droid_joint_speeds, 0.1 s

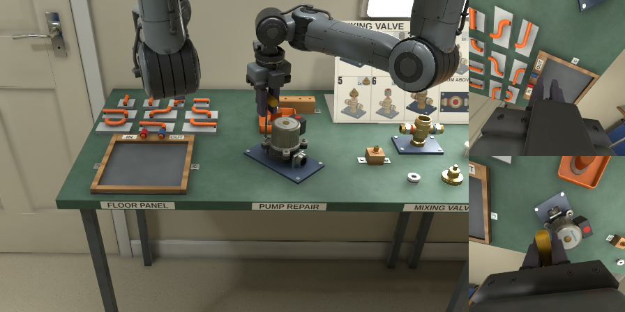R joints -8 3 -40 101 -51 -94 -116, 238 17 155, 1 1 -100, 44 -90 0, 21. L joints -19 -8 13 114 -46 -94 -47, 299 240 168, 0 0 -100, -98 -20 0, 16. Torso joints 691. Base. Camera -767 89 701, 83 1 -56, 1 -100 0

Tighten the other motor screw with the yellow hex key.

[0.01, 0.10, -0.22, 0.06, 0.94, 0.00, 1.47, 0.84, 0.00, 0.00, 0.01, 0.00, 0.00, 0.00, -0.01, 0.83, 0.000, 0.000, 0.000, 0.00]
